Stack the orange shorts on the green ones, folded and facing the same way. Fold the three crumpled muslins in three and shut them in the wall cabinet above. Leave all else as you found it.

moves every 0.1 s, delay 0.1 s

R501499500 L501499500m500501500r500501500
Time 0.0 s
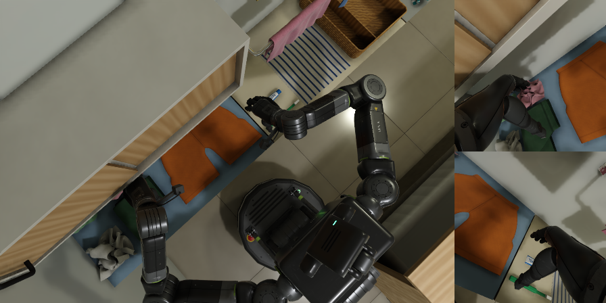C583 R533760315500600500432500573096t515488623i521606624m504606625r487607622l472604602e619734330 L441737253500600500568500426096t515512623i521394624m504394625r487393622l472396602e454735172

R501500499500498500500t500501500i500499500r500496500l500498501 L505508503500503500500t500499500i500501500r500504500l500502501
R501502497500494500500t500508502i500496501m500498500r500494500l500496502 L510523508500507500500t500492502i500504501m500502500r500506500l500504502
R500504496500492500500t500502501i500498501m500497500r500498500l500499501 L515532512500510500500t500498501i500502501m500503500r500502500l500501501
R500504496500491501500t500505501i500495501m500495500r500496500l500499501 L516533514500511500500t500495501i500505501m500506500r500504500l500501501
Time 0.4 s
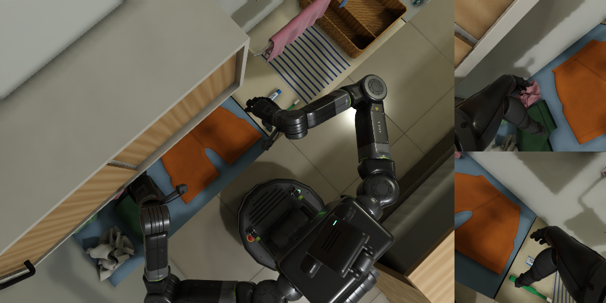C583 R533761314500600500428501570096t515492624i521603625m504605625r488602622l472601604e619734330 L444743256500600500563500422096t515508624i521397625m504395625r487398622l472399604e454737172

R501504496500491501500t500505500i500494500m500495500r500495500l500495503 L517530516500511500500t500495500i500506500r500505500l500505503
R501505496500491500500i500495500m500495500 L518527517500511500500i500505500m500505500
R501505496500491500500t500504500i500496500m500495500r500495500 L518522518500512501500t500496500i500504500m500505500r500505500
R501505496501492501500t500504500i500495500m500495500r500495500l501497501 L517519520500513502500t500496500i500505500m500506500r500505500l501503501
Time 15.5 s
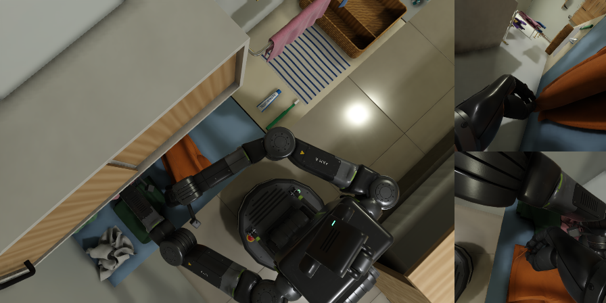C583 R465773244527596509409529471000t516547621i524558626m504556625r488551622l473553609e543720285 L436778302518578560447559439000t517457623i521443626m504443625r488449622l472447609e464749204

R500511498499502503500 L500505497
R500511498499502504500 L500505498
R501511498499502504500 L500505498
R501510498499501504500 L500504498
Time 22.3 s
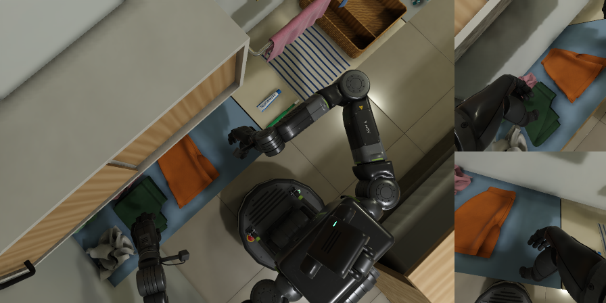C583 R513768288485591461452528583054t514512624i521581625m504582625r487582622l472584609e599721329 L443752222495599513538514409030t515475624i521431625m504431625r488430622l473428609e473718119

R501497475482507499500
R502497477483507498500
R502495479484506498500
R502494479484507498500
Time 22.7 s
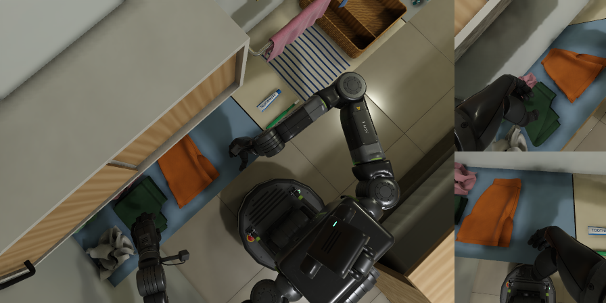C583 R513766277481578440460549577054t514512624i521581625m504582625r487582622l472584609e599725329 L443752222495599513538514409030t515475624i521431625m504431625r488430622l473428609e473718119

R501494480484507497500
R501493480484507497500
R502492481484508497500e498505499
R502492481484508496500e499504500
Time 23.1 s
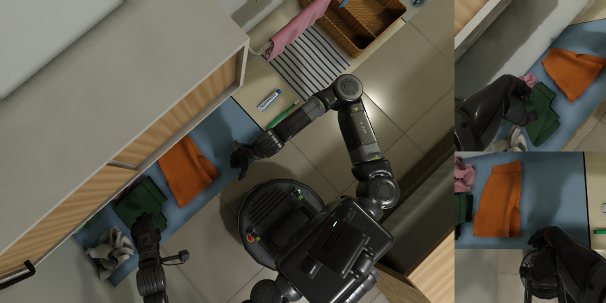C583 R513763266476561424471570565054t514512624i521581625m504582625r487582622l472584609e598729328 L443752222495599513538514409030t515475624i521431625m504431625r488430622l473428609e473718119

R502491482484509495500
R501490482483509495500
R501489483484509494500
R501489485484508494500
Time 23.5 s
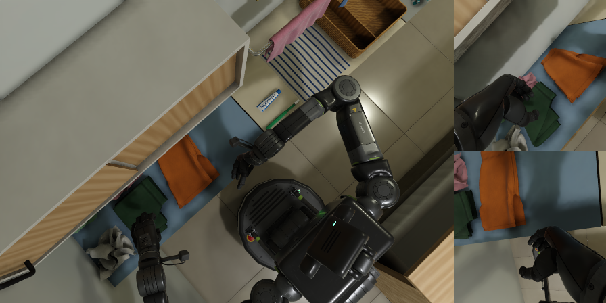C583 R513759258469543415484585550054t514512624i521581625m504582625r487582622l472584609e597731328 L443752222495599513538514409030t515475624i521431625m504431625r488430622l473428609e473718119

R502490486485508494500
R502490487486508493500
R501489487486508493500
R500489488486508493500
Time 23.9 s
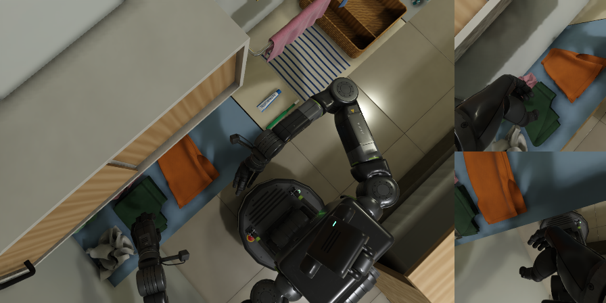C583 R512754252462527412498595530054t514512624i521581625m504582625r487582622l472584609e596734327 L443752222495599513538514409030t515475624i521431625m504431625r488430622l473428609e473718119

R501489489485509492500
R501489489485509491500
R501489490486508491500
R500489491487508492500
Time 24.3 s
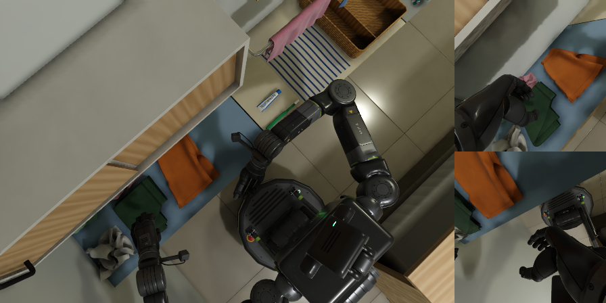C583 R512750247452514413513599509054t514512624i521581625m504582625r487582622l472584609e595737327 L443752222495599513538514409030t515475624i521431625m504431625r488430622l473428609e473718119

R500489492488508492500
R500489492487507491500
R500489492486507490500
R500489493487508490500
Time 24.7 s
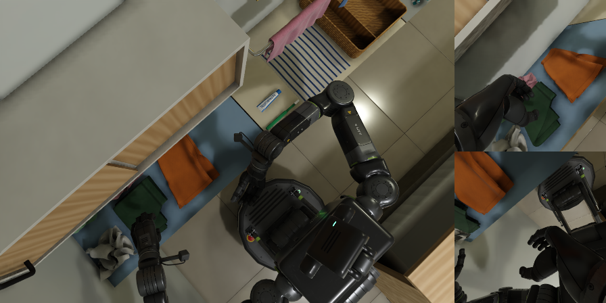C583 R511745243445506417524597491054t514512624i521581625m504582625r487582622l472584609e594738326 L443752222495599513538514409030t515475624i521431625m504431625r488430622l473428609e473718119

R500489494488508490500
R500489494487507490500
R500489494487507489500
R500490494487507489500
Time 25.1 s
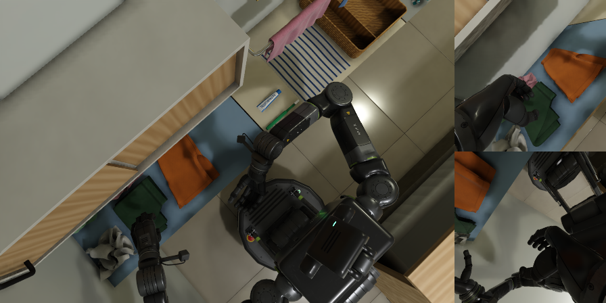C583 R510741241436499423536588469054t514512624i521581625m504582625r487582622l472584609e594740326 L443752222495599513538514409030t515475624i521431625m504431625r488430622l473428609e473718119

R499490495488507489500
R499490495487507489500e499499500
R499490496487507488500
R500491497488506488500
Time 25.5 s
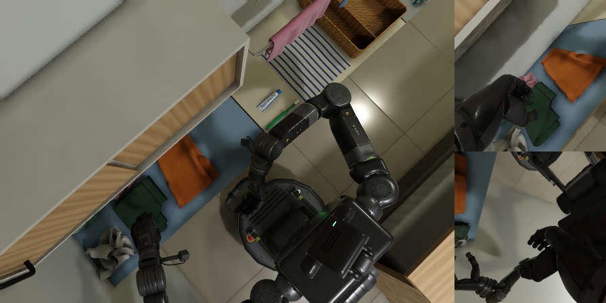C583 R508736238427497432546571447054t514512624i521581625m504582625r487582622l472584609e593740325 L443752222495599513538514409030t515475624i521431625m504431625r488430622l473428609e473718119

R499491497488506489500
R499490497488506488500
R499490497488506487500
R499491497488506488500
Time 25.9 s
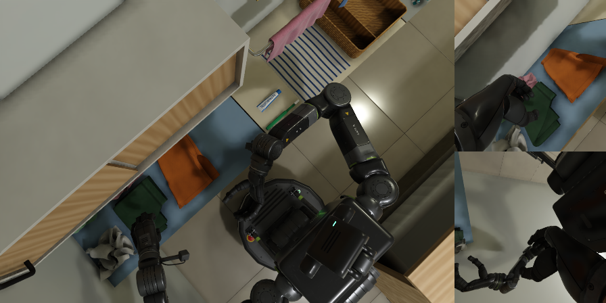C583 R507733237420499440551551431054t514512624i521581625m504582625r487582622l472584609e593740325 L443752222495599513538514409030t515475624i521431625m504431625r488430622l473428609e473718119

R499492498488505489500
R500492498489505488500
R499492498489505488500
R499493498489505488500
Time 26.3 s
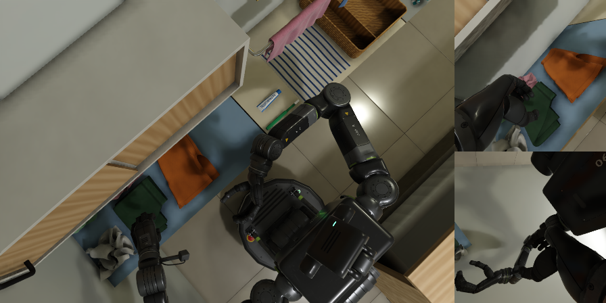C583 R506730237416504445553531421054t514512624i521581625m504582625r487582622l472584609e592740325 L443752222495599513538514409030t515475624i521431625m504431625r488430622l473428609e473718119

R500493498488504487500
R501492498488504487500
R500492499488504487500
R500493499488503486500
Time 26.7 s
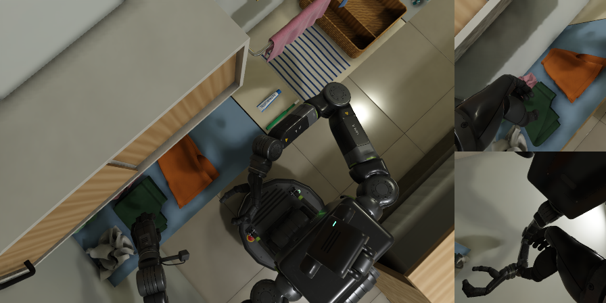C583 R505727236414512450550504414054t514512624i521581625m504582625r487582622l472584609e592739325 L443752222495599513538514409030t515475624i521431625m504431625r488430622l473428609e473718119

R500493499488503486500
R501493498488503486500
R501493498488503486500
R501493499489503486500
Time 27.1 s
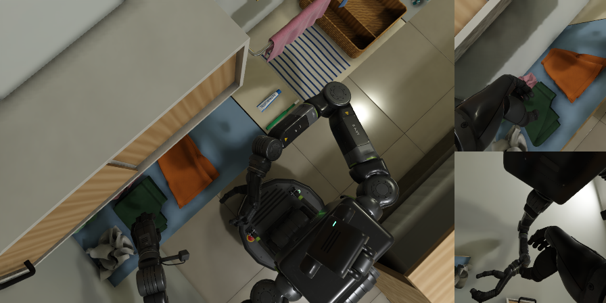C583 R505725235415522452544479413054t514512624i521581625m504582625r487582622l472584609e592738326 L443752222495599513538514409030t515475624i521431625m504431625r488430622l473428609e473718119

R500494499490502487500
R501496499493502492500
hold
hold
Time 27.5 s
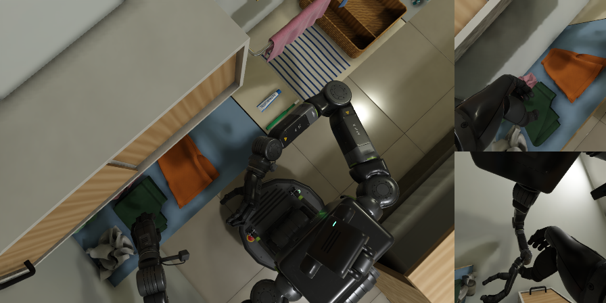C583 R505723235418530451536459416054t514512624i521581625m504582625r487582622l472584609e592736326 L443752222495599513538514409030t515475624i521431625m504431625r488430622l473428609e473718119

R501497500495500495500
R500494499491501489500
R499493499489502486500
R499494500489503486500
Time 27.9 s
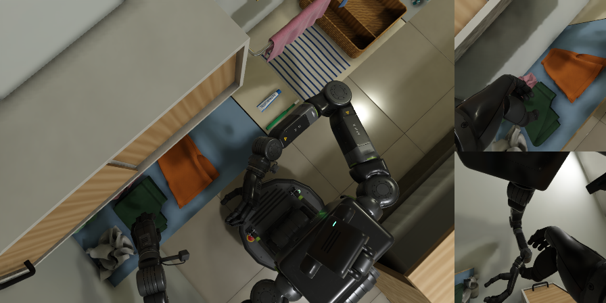C583 R504722235420533449531450419054t514512624i521581625m504582625r487582622l472584609e592736326 L443752222495599513538514409030t515475624i521431625m504431625r488430622l473428609e473718119

R499495500489503486500
R499494500489502487500
R499494500489502486500
R498495501489503486500
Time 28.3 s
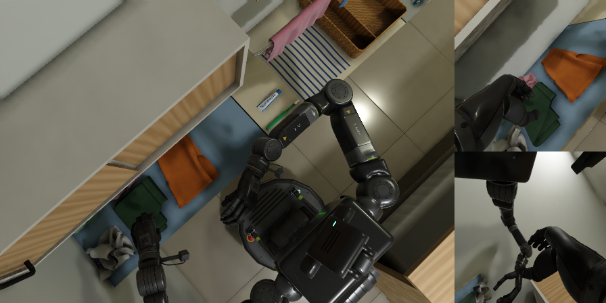C583 R504720235426540446516433428054t514512624i521581625m504582625r487582622l472584609e592734326 L443752222495599513538514409030t515475624i521431625m504431625r488430622l473428609e473718119

R498496501489504486500
R497496502489504486500
R496497502490504486500
R495498503490504486500
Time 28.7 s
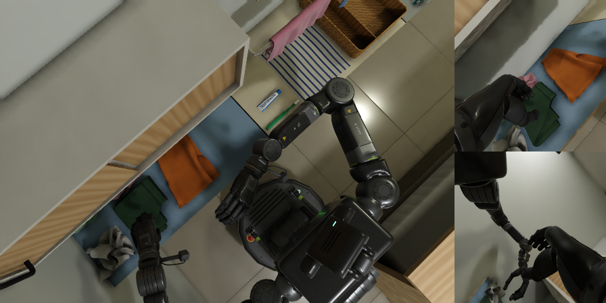C583 R502719235433546442497420440054t514512624i521581625m504582625r487582622l472584609e592731327 L443752222495599513538514409030t515475624i521431625m504431625r488430622l473428609e473718119

R494499504490505486500
R492500505491507486500
R491502507492508486500
R490504508492509486500
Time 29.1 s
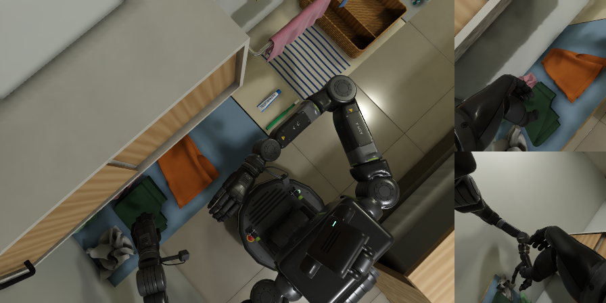C583 R499719236439552440475415453054t514512624i521581625m504582625r487582622l472584609e592726327 L443752222495599513538514409030t515475624i521431625m504431625r488430622l473428609e473718119

R489506510493510486500
R489507511494511487500
R489508512495511487500
R490509512496511487500
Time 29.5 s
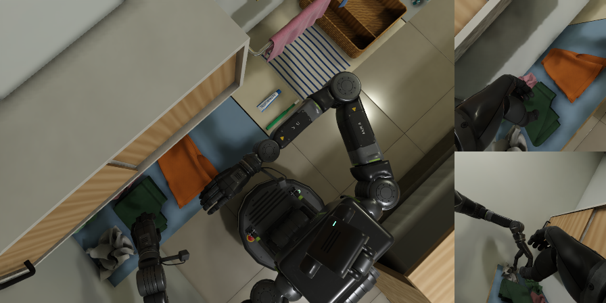C583 R495722240442557442454418465054t514512624i521581625m504582625r487582622l472584609e592718327 L443752222495599513538514409030t515475624i521431625m504431625r488430622l473428609e473718119

R490511514496513487500
R491513516497514487500
R492513516497513488500
R493512516498512488500
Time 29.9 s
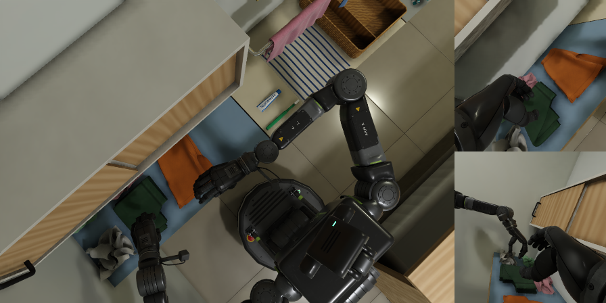C583 R489728247444565449432429483054t514512624i521581625m504582625r487582622l472584609e592708326 L443752222495599513538514409030t515475624i521431625m504431625r488430622l473428609e473718119

R495513517498513488500e498471492
R496514519499514489500e497473491
R497515520499515489500e497474490
R497515521500515489500e497474490
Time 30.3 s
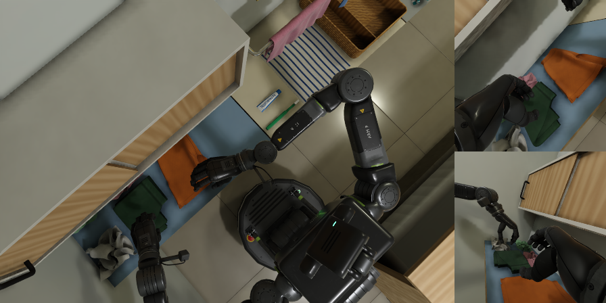C583 R486734254447572456420440498054t514512624i521581625m504582625r487582622l472584609e592698324 L443752222495599513538514409030t515475624i521431625m504431625r488430622l473428609e473718119

R499513522500515490500
R501515523501516490500
R502514524501516490500
R504513523501516490500
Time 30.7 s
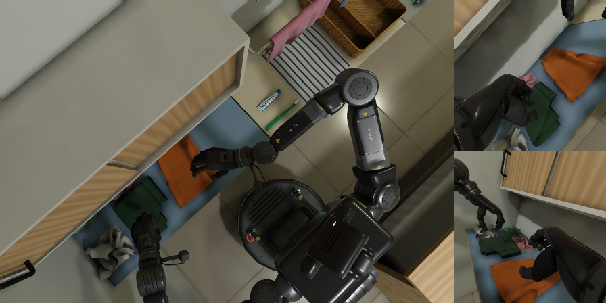C583 R485742265450581468413454519054t514512624i521581625m504582625r487582622l472584609e590689320 L443752222495599513538514409030t515475624i521431625m504431625r488430622l473428609e473718119

R506513524501516490500
R508512524502516491500e496480487
R509511524502516491500
R510510523502516492500
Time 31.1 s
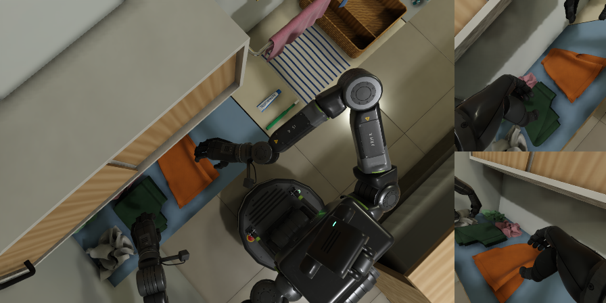C583 R487748276456588480414466539054t514512624i521581625m504582625r487582622l472584609e589681315 L443752222495599513538514409030t515475624i521431625m504431625r488430622l473428609e473718119

R512510523503516492500
R514510524503516491500e495486488
R515507523503516492500e495486487
R516506522504516492500e495488489
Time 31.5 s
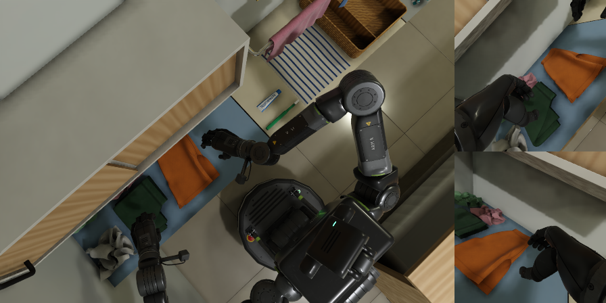C583 R492753286464593493422475558054t514512624i521581625m504582625r487582622l472584609e588676311 L443752222495599513538514409030t515475624i521431625m504431625r488430622l473428609e473718119

R519506522504516492500e496490490
R521505524505517492500e497496495
R522504523505517492500e498503501
R522502520505516492500e498500499
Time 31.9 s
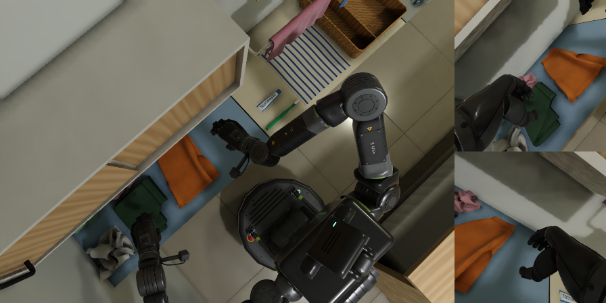C583 R500756297475597506436479574054t514512624i521581625m504582625r487582622l472584609e587672308 L443752222495599513538514409030t515475624i521431625m504431625r488430622l473428609e473718119

R523500519505515493500e497495494
R523499517506514493500e496493492
R515499510504509496500e497494494
Re497498497 L502499500
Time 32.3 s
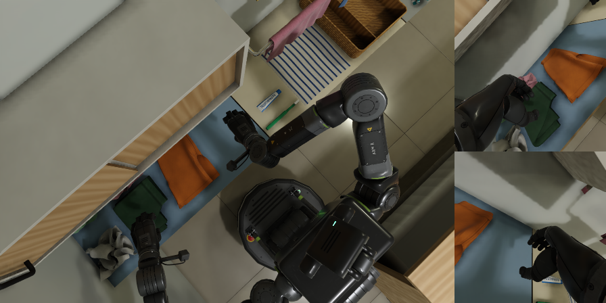C583 R509757305486598516450480584054t514512624i521581625m504582625r487582622l472584609e586671307 L443752222495599513538514409030t515475624i521431625m504431625r488430622l473428609e473718119

hold
R501499500
hold
Re503515513
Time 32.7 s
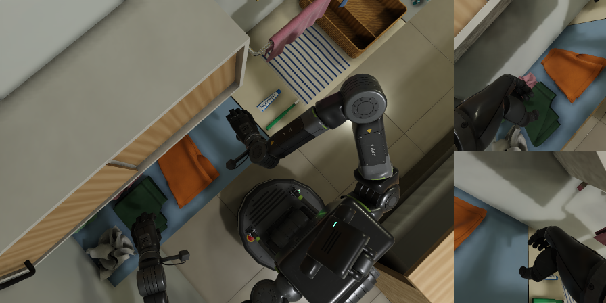C583 R511757306490598519454479586054t514512624i521581625m504582625r487582622l472584609e586670306 L443752222495599513538514409030t515475624i521431625m504431625r488430622l473428609e473718119

R501499499e505531526
Re506539530
Re505539526
Re503540522
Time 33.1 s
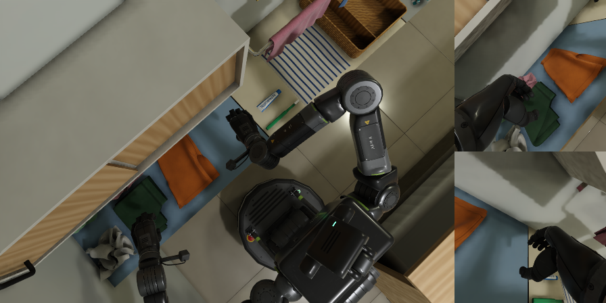C583 R511757306490598519454479586054t514512624i521581625m504582625r487582622l472584609e588681314 L443752222495599513538514409030t515475624i521431625m504431625r488430622l473428609e473718119

R501499500e502542519 Le499500500
Re502544517
Re500545513
R501499501500500500500e500543510
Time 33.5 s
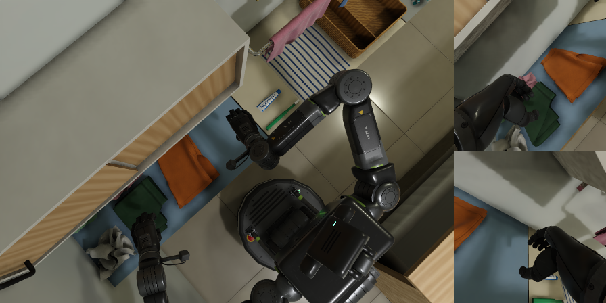C583 R511757306490598518454479586054t514512624i521581625m504582625r487582622l472584609e589698323 L443752222495599513538514409030t515475624i521431625m504431625r488430622l473428609e473718119

Re498543506
Re498542504
Re496542501
Re496535499
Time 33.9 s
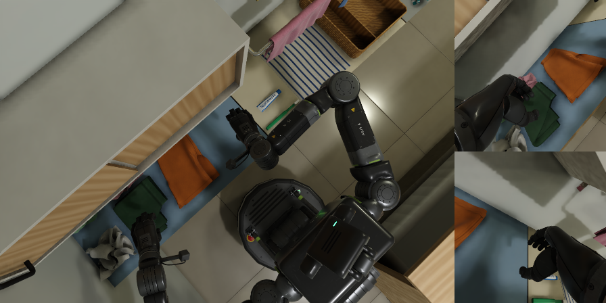C583 R511757306490598518454479586054t514512624i521581625m504582625r487582622l472584609e589716326 L443752222495599513538514409030t515475624i521431625m504431625r488430622l473428609e473718119

hold
R502499500
hold
hold
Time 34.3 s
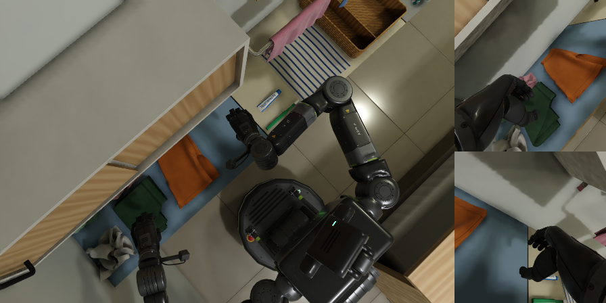C583 R511757306490598518454479586054t514512624i521581625m504582625r487582622l472584609e588725326 L443752222495599513538514409030t515475624i521431625m504431625r488430622l473428609e473718119

hold
B501501505
B503502518
B507503534
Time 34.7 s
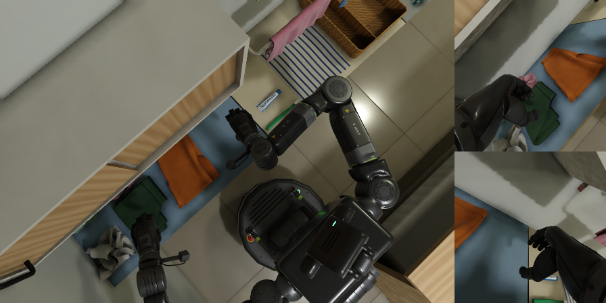C583 R510757306490598518453479586054t514512624i521581625m504582625r487582622l472584609e588725326 L442752221494599513539514409030t515475624i521431625m504431625r488430622l473428609e474718118

B510505550
B511507561
B512508567
B513508568
